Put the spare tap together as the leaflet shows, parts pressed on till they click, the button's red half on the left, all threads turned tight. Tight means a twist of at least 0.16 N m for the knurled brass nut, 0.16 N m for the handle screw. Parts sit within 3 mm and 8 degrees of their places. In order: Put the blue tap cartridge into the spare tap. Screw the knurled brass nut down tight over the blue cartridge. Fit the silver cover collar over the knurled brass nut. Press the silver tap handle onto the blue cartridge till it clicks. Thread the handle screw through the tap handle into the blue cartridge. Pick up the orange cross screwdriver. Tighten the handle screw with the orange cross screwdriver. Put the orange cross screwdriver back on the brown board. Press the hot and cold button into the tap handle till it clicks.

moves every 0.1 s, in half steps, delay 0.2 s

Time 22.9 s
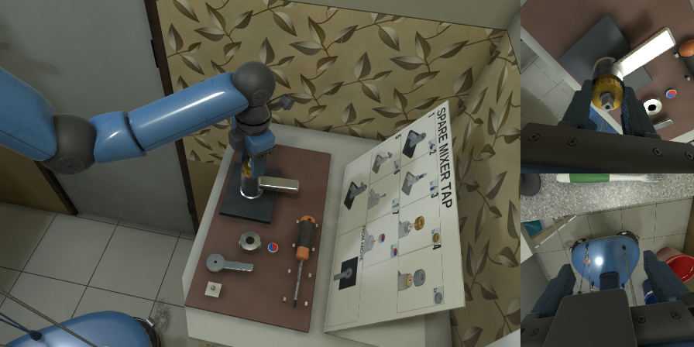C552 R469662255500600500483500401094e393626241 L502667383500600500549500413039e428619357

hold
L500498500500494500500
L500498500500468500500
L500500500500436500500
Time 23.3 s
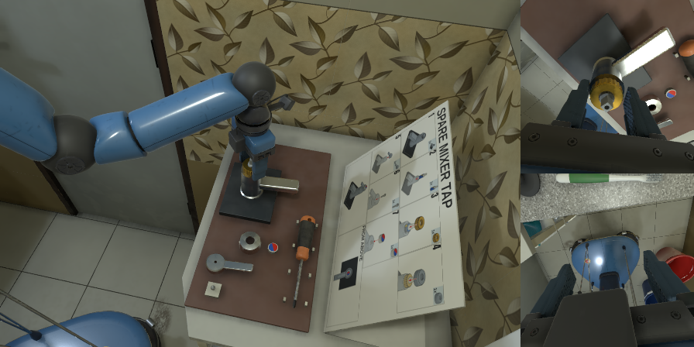C552 R469662254500600500483500401094e393626241 L502667383500600500549500413047e428619357

L500500500500410500500
L500498500500392500500
L500498500500384500500
L500500500500382500500
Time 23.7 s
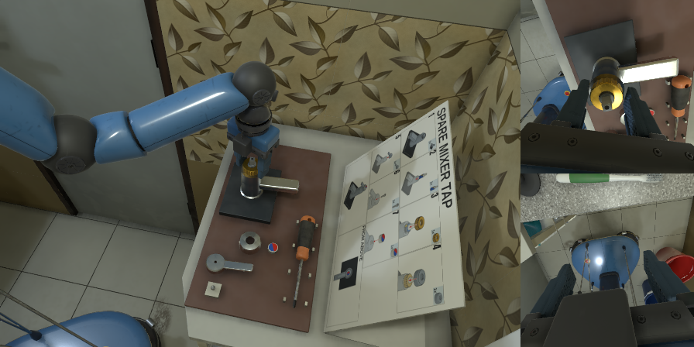C552 R469662254500600500483500401094e393626241 L502667383500600500587500451047e428619357

L498500499500382500500
L498500499500384500500
L500500500500382500500
L500500500500382500500
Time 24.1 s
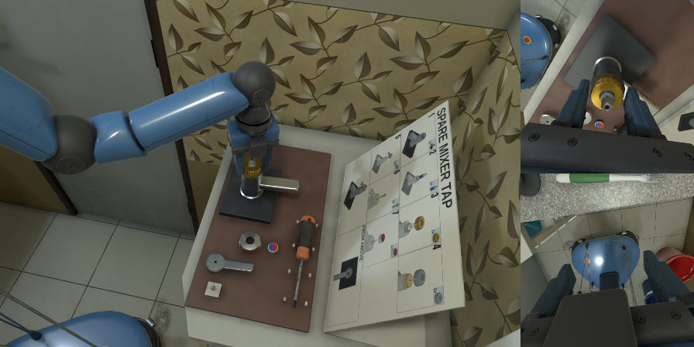C552 R469662254500600500483500401094e393626241 L502667383500600500593500537047e428619357

L500498500500382500500
L500498500500382500500
L500500500500384500500
L500500500500384500500
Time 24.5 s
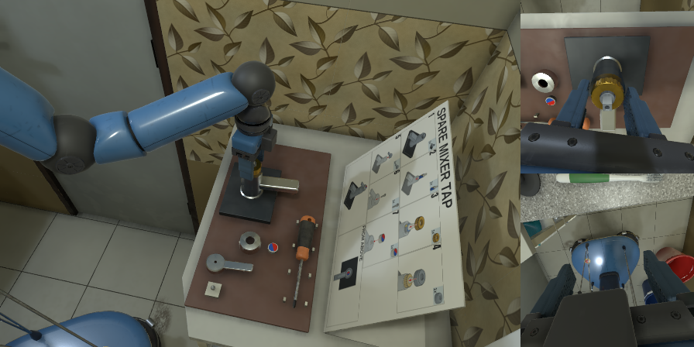C552 R469662254500600500483500401094e393626241 L502667383500600500540500592047e427619357

L498500499500382500500
L498498499500382500500
L500498500500382500500
L500500500500382500500
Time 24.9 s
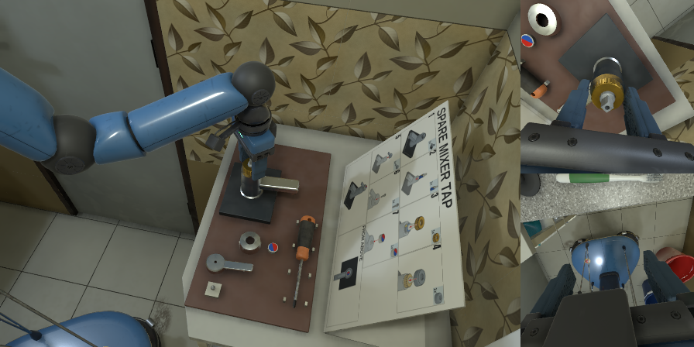C552 R469662254500600500483500401094e393626241 L502667383500600500444500583047e427619357

L500500500500384500500
L500500500500384500500
L500500500500382500500
L500500500500382500500
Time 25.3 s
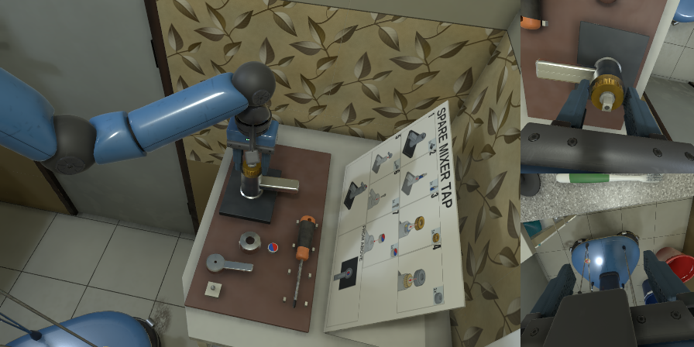C552 R469662254500600500483500401094e393626241 L502667383500600500400500509047e427619357

L500498500500382500500
L500498500501382498500
L500500500501382498500
L498500499500386500500
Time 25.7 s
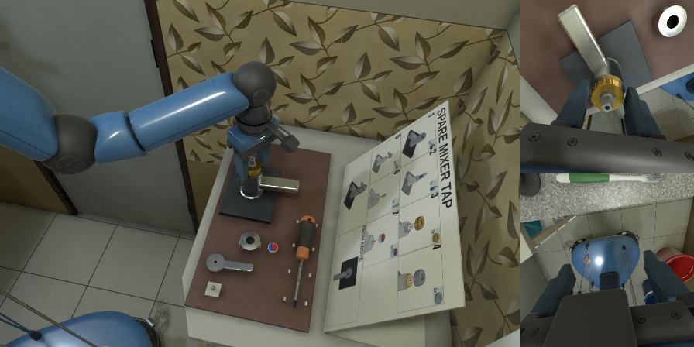C552 R469662254500600500483500401094e393626241 L502667383500600500431500427047e428619357

L498498499500400500500
L500498500500420500495
L500500500500454500500
hold
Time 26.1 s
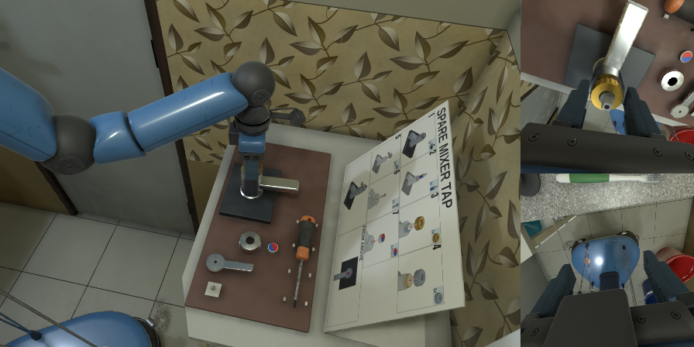C552 R469662254500600500483500401094e393626241 L502667383500600500504500400047e427619357

hold
L500500500500500500495
hold
L500500500500500500495
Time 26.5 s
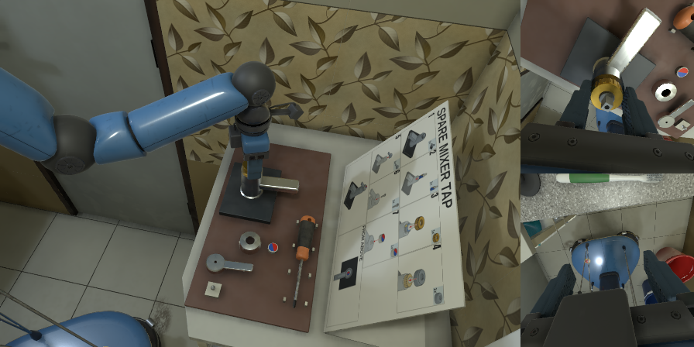C552 R469662254500600500483500401094e393626241 L502667383500600500517500401042e427619357

hold
L500500500500506500495
L500500500500532500500
L500500500500564500500
L500500500500592500500
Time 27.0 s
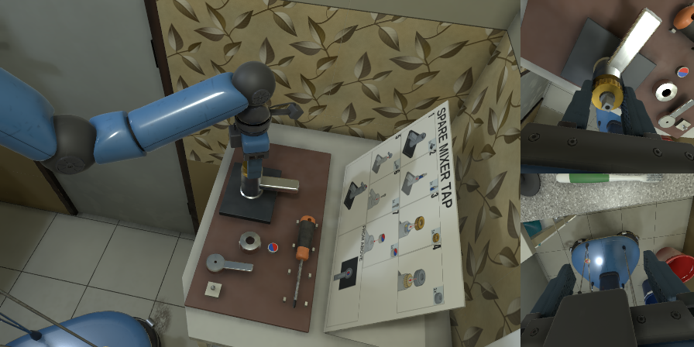C552 R469662254500600500483500401094e393626241 L502667383500600500516500401040e427619357

L500500500500608500500
L500500500500616500500
L500500500500618500500
L500500500500618500500
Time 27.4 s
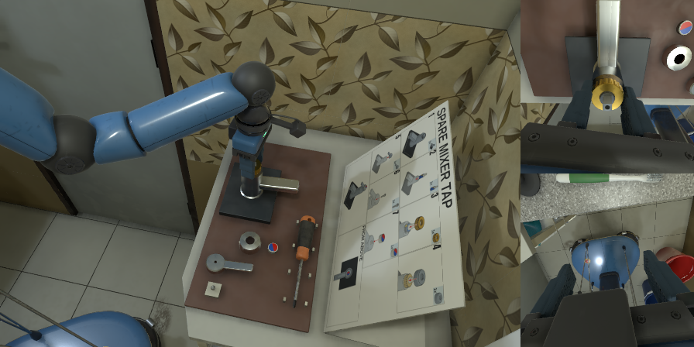C552 R469662254500600500483500401094e393626241 L502667383500600500453500412040e427619357

L500500500500618500500
L500500500500616500500
L500500500500618500500
L500500500500618500500
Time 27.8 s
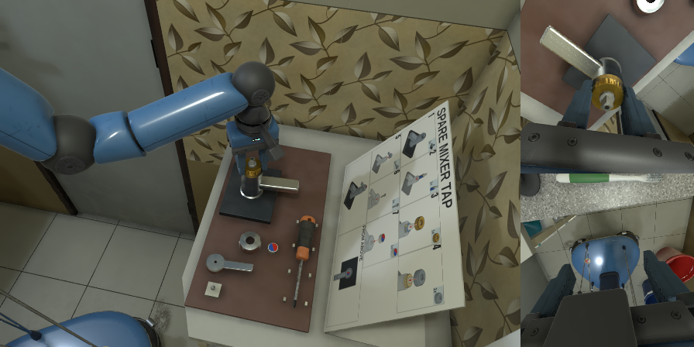C552 R469662254500600500483500401094e393626241 L502667383500600500402500481040e427619357

L500500500500618500500
L500500500500618500500
L500500500500618500500
L500500500500618500500
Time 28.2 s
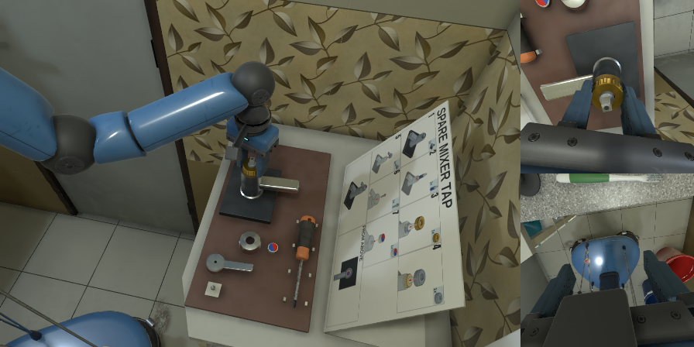C552 R469662254500600500483500401094e393626241 L502667383500600500424500565040e427619357

L500500500500618500500
L501500498500616500500
L501500498500618500500
L501500498500618500500
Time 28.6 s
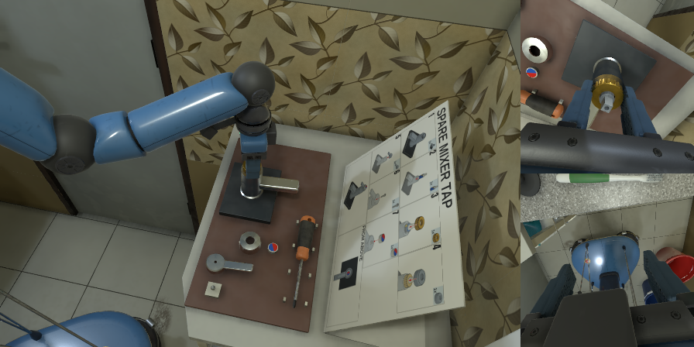C552 R469662254500600500483500401094e393626241 L502667383500600500492500600040e427619357

L501500498500618500500
L501500498500618500500
L501500498500618500500
L501500498500616500500
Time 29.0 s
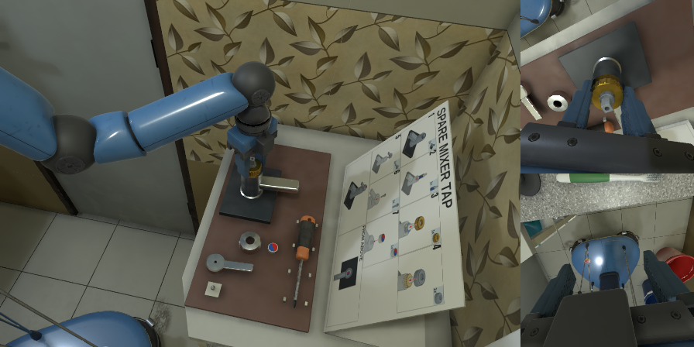C552 R469662255500600500483500401094e393626241 L502667383500600500580500561040e427619357

L501500498500618500500
L501500498500618500500
L501500498500616500500
L501500498500600500500
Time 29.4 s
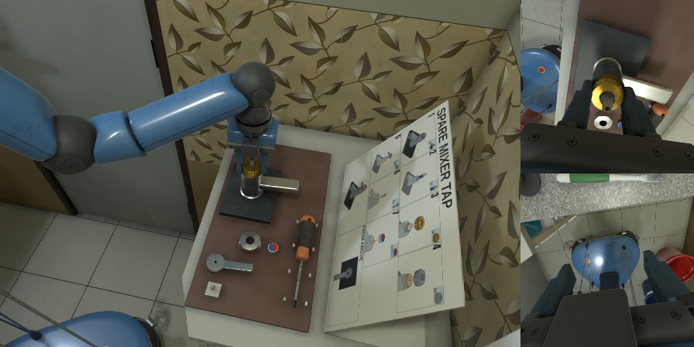C552 R469662255500600500483500401094e393626241 L502667384500600500597500476040e427619357

L501500498500578500500
L501500498500546500500
hold
hold
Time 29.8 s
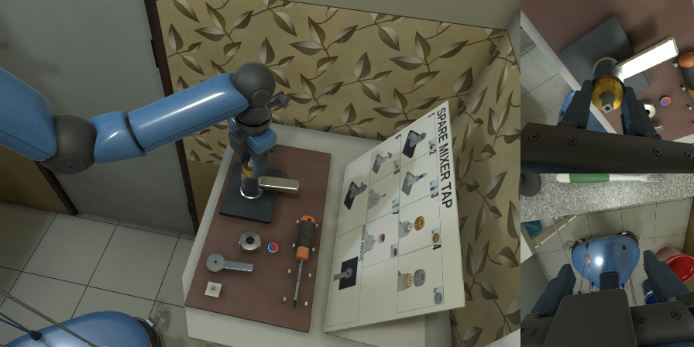C552 R469662255500600500483500401094e393626241 L502667383500600500555500416040e427619357

L501500498500500500500
hold
L501500498500500500510
L501500498500500500507
hold
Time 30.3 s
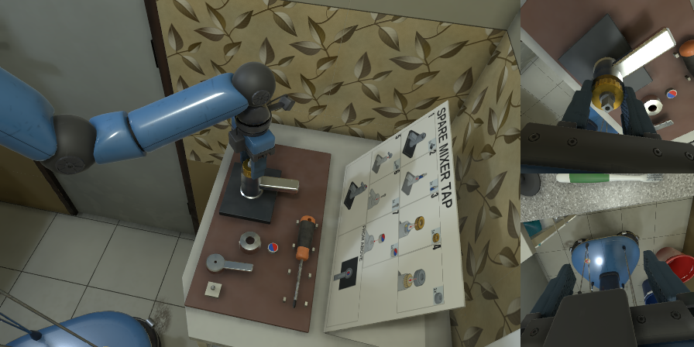C552 R469662255500600500483500401094e393626241 L502667383500600500549500413040e427619357

hold
L497498501500494500500
L497498501500466500500
L500500500500434500500
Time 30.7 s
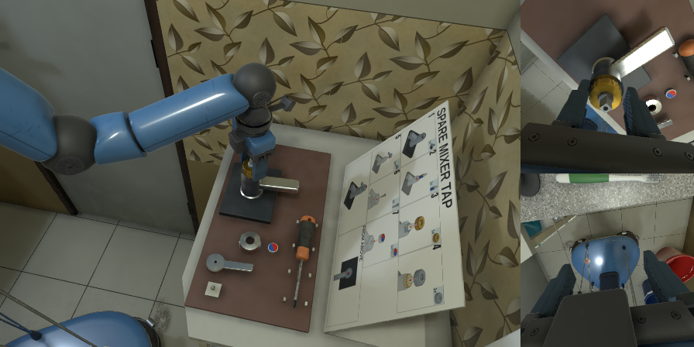C552 R469662254500600500483500401094e393626241 L503667383500600500549500413047e428619357

L500500500500410500500
L500500500500392500500
L500500500500384500500
L500498500500382500500
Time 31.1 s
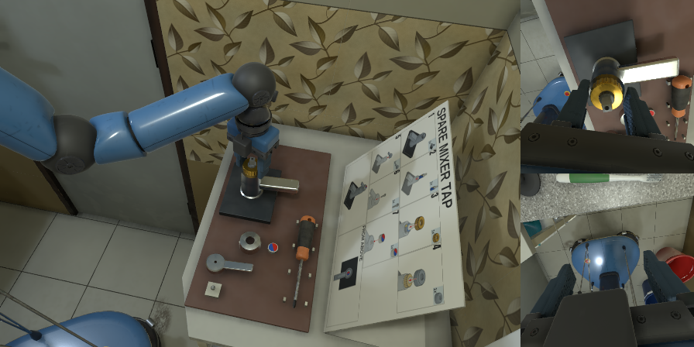C552 R469662254500600500483500401094e393626241 L502667383500600500587500451047e428619357

L500498500500382500500
L500500500500382500500
L498500499500382500500
L498498499500384500500
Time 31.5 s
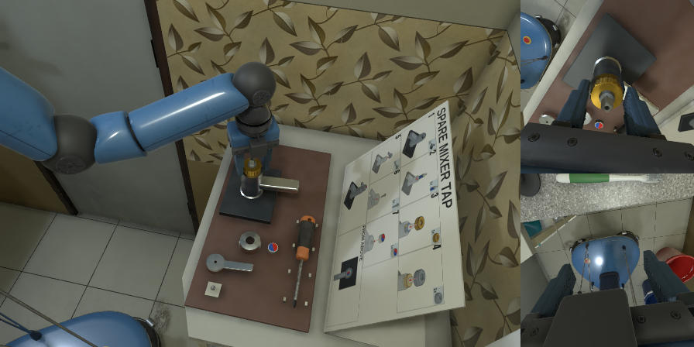C552 R469662254500600500483500401094e393626241 L502667383500600500593500537047e428619357

L500500500500384500500
L500500500500382500500
L500498500500382500500
L500498500500382500500
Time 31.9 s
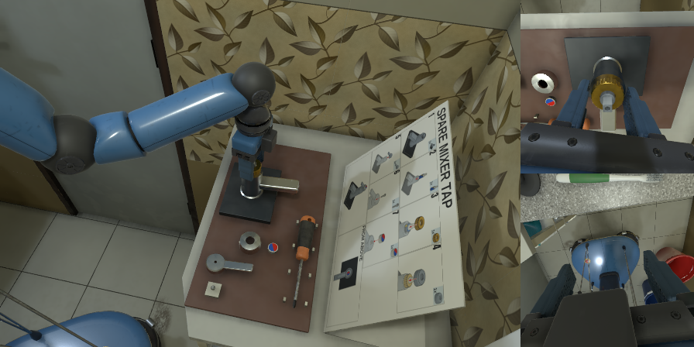C552 R469662254500600500483500401094e393626241 L502667383500600500530500596047e427619357

L500500500500384500500
L500500500500384500500
L500500500500382500500
L500500500500382500500
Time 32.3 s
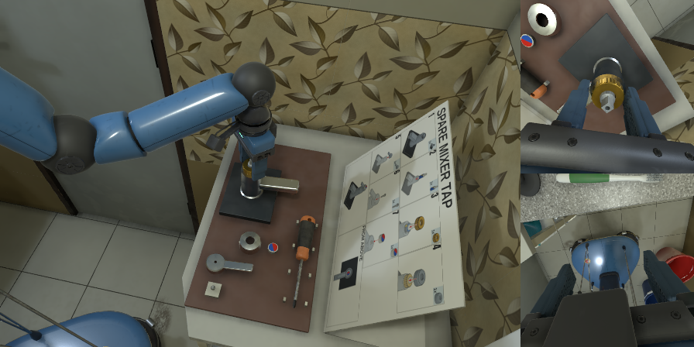C552 R469662254500600500483500401094e393626241 L502667383500600500444500583047e427619357

L498500499500382500500
L498498499500382500500
L500498500500384500500
L500498500500384500500
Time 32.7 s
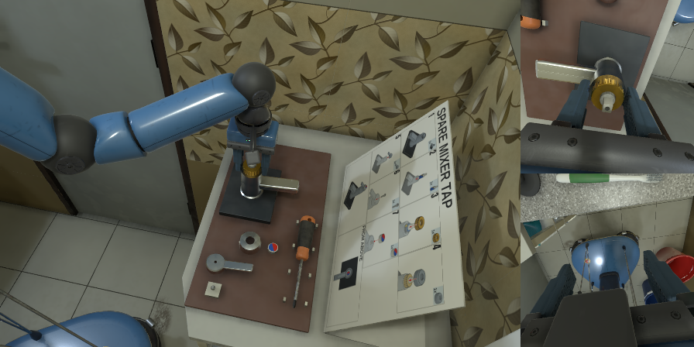C552 R469662254500600500483500401094e393626241 L502667383500600500402500519047e427619357

L500500500500382500500
L500500500500382500500
L500500500500382500500
L500500500500386500500
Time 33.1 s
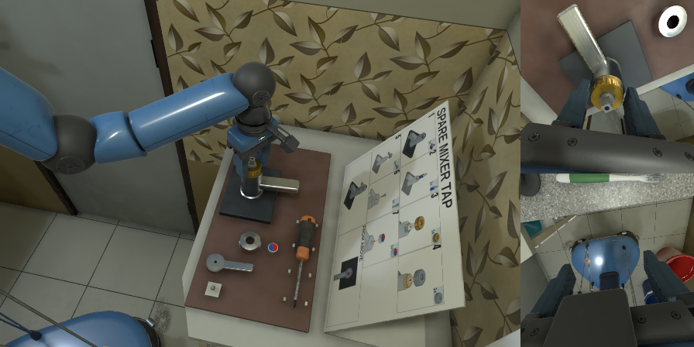C552 R469662254500600500483500401094e393626241 L502667383500600500431500427047e428619357

L500500500500400500500
L500498500502420501495
L498498499502454501500
hold
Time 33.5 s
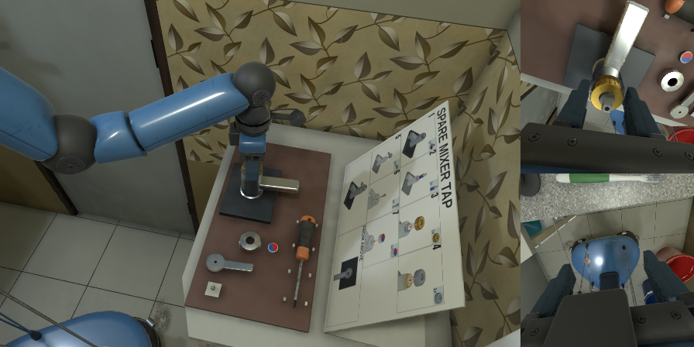C552 R469662254500600500483500401094e393626241 L502667383500600500504500400047e428619357

hold
L500500500500500500495
hold
L500500500500506500495
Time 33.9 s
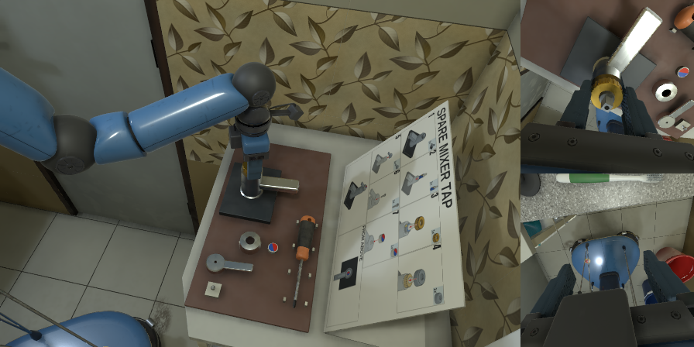C552 R469662254500600500483500401094e393626241 L502667383500600500517500402040e427619357

L500500500498534499500
L500500500498564499495
L501500498500590500500
L501500498500608500500
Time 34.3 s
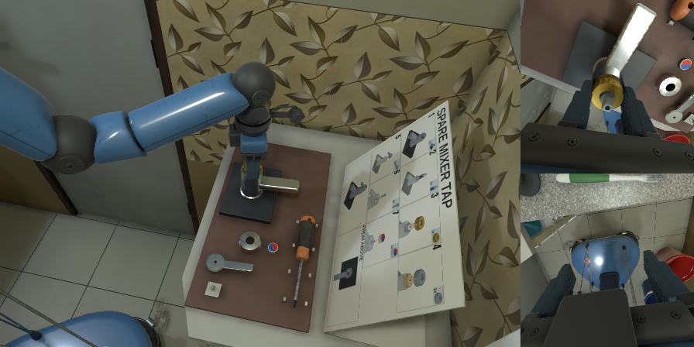C552 R469662254500600500483500401094e393626241 L502667383500600500506500400040e428619357

L501500498498616499500
L500500500500618500500
L500500500500618500500
L501500498500618500500
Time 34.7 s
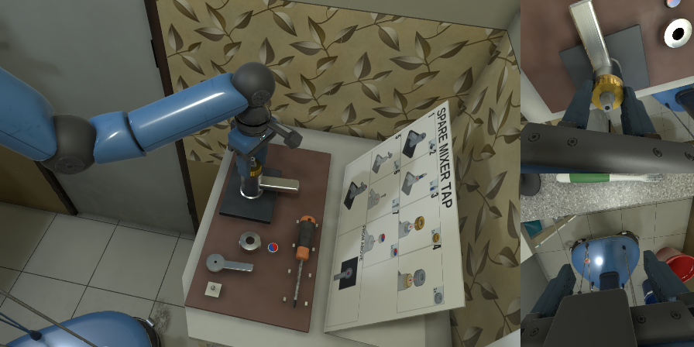C552 R469662255500600500483500401094e393626241 L502667383500600500427500432040e427619357

L501500498500618500500
L501500498500618500500
L501500498500618500500
L501500498499618502500
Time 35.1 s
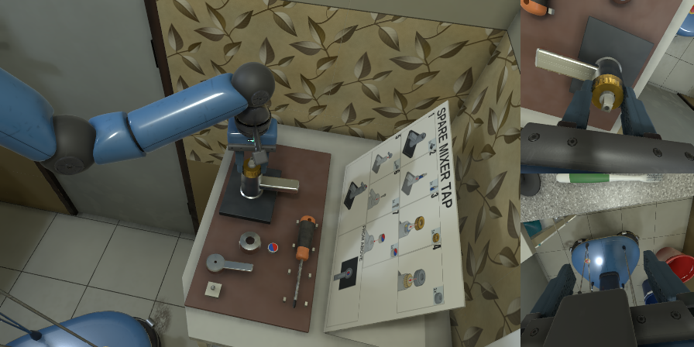C552 R469662255500600500483500401094e393626241 L502667383500600500400500503040e427619357

L500500500499618502500
L500500500500616500500
L500500500500616500500
L501500498500618500500
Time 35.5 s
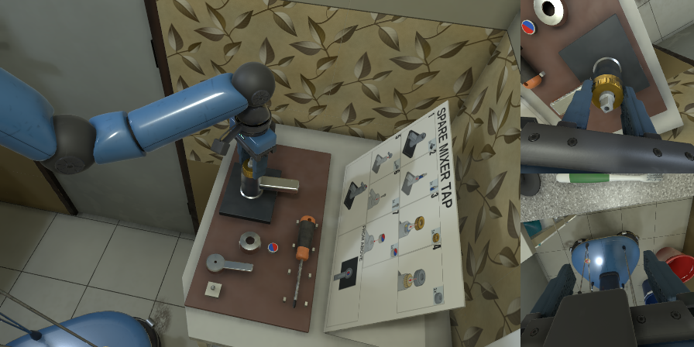C552 R469662254500600500483500401094e393626241 L502667383500600500449500586040e427619357

L501500498500618500500
L501500498500618500500
L500500500500618500500
L500500500500618500500
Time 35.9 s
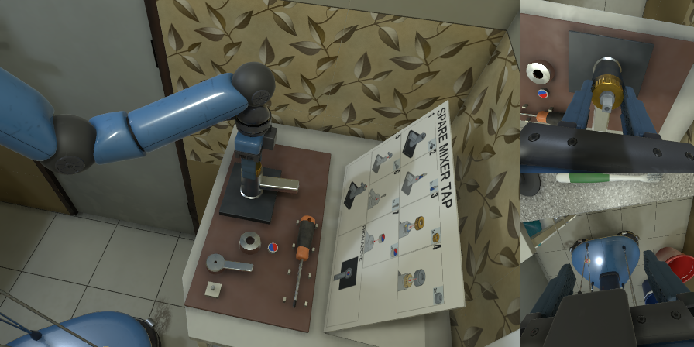C552 R469662255500600500483500401094e393626241 L502668383500600500535500594040e427619357

L500500500500618500500
L500500500500618500500
L500500500500616500500
L500500500500618500500
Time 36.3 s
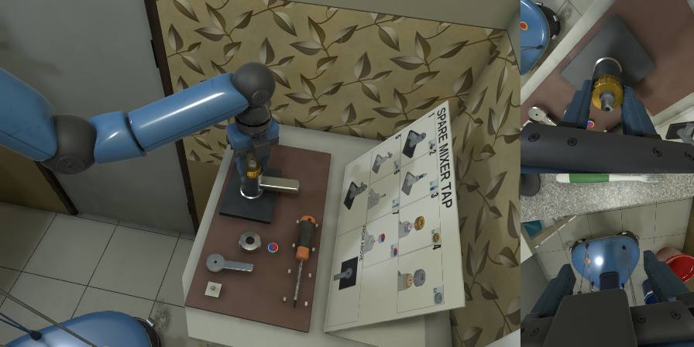C552 R469662254500600500483500401094e393626241 L502668383500600500595500531040e427619357

L500500500500618500500
L500500500500614500500
L500500500500600500500
L500500500500580500500
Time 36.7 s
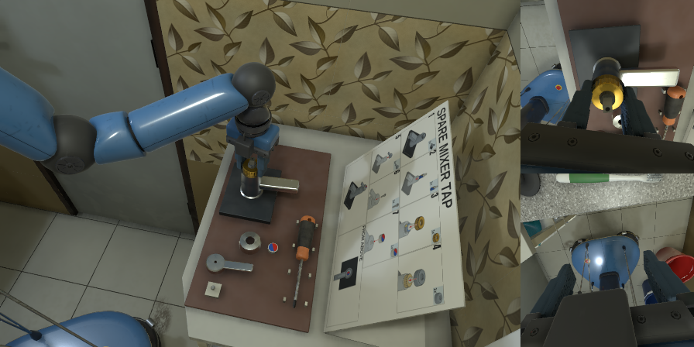C552 R469662254500600500483500401094e393626241 L502668383500600500589500455040e427619357

L500500500500546500500
hold
L500500500500502500500
hold
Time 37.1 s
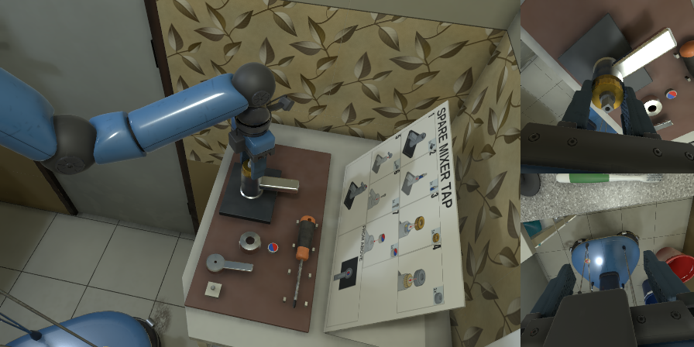C552 R469662254500600500483500401094e393626241 L502668383500600500549500413040e427619357

L500500500500500500510
L500500500500500500508
hold
hold
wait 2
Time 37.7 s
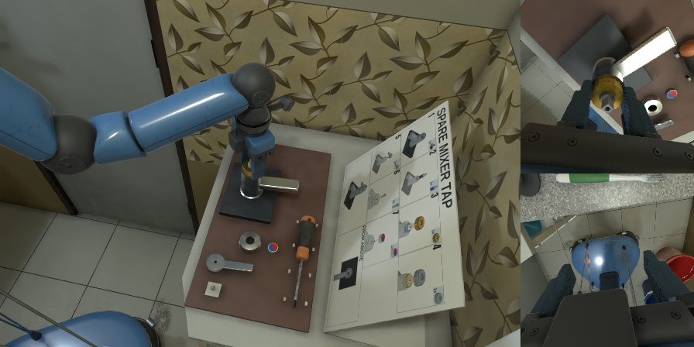C552 R469662254500600500483500401094e393626241 L502668383500600500549500413047e427619357

L500498500500496500500
L500498500500478500500
L500500500500454500500
L500500500500426500500
L500500500500404500500
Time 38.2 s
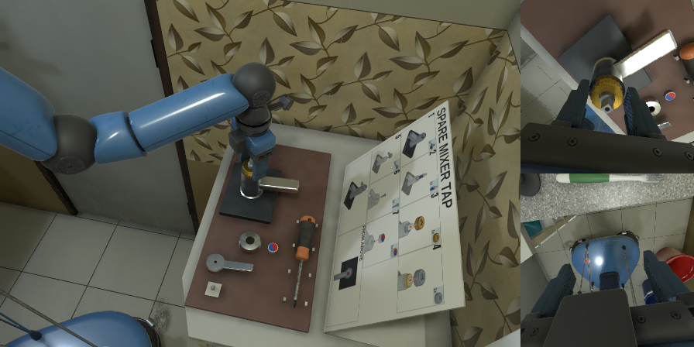C552 R469662254500600500483500401094e393626241 L502668383500600500555500416048e428619357

L500498500500394500500
L498498499500394500500
L498500499500394500500
L500500500500396500500
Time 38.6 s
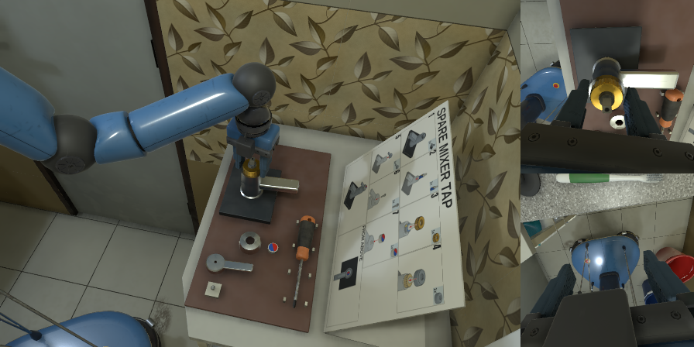C552 R469662254500600500483500401094e393626241 L502668383500600500595500469048e428619357

L500500500500414500500
L500500500500440500495
L500500500500468500500
hold
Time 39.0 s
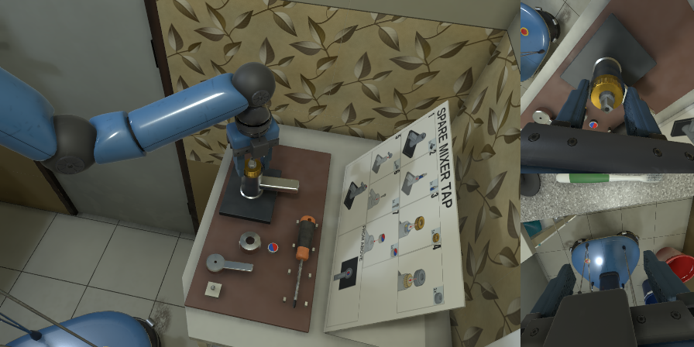C552 R469662254500600500483500401094e393626241 L502668383500600500591500541048e427619357

L500498500500500500495
L498498499500502500495
L500498500500500500495
hold
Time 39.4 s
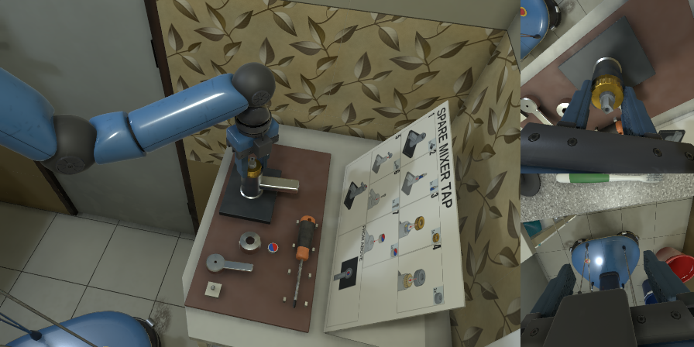C552 R469662254500600500483500401094e393626241 L502668383500600500584500554040e427619357

L500498500500500500495
L500498500500506500500
L500498500500532500500
L500498500500564500500
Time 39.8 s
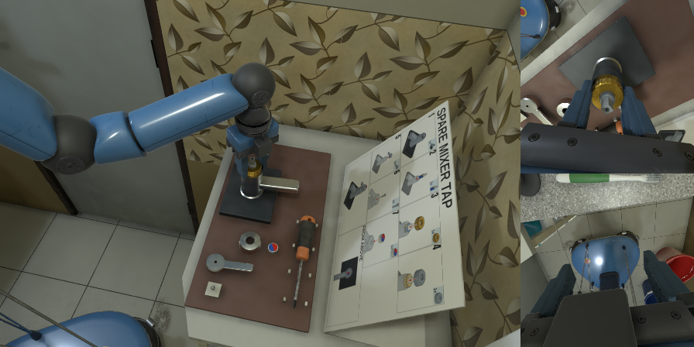C552 R469662254500600500483500401094e393626241 L502668383500600500585500553040e427619357

L500498500500592500500
L500498500500608500500
L500498500500616500500
L500498500500614500500
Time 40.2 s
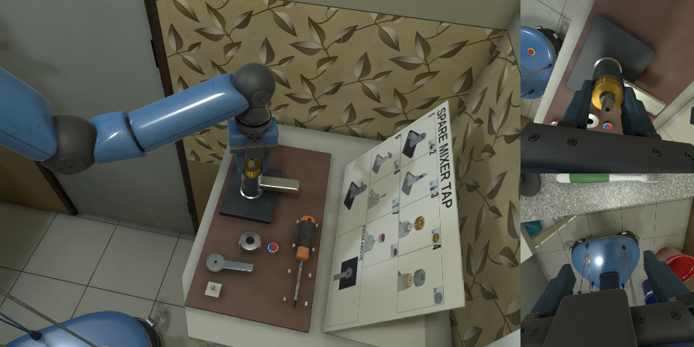C552 R469662254500600500483500401094e393626241 L502668383500600500600500502040e427619357

L500498500500600500500
L500498500500580500500
L500498500500546500500
L501498498500518500500
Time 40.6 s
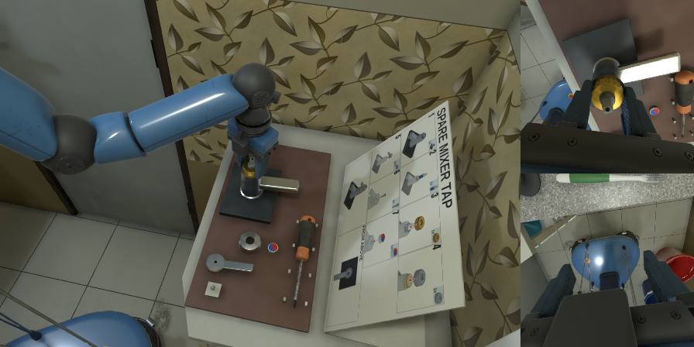C552 R469662254500600500483500401094e393626241 L502668383500600500572500431040e427619357

hold
hold
L499498497500512500500
L499498497500520500500
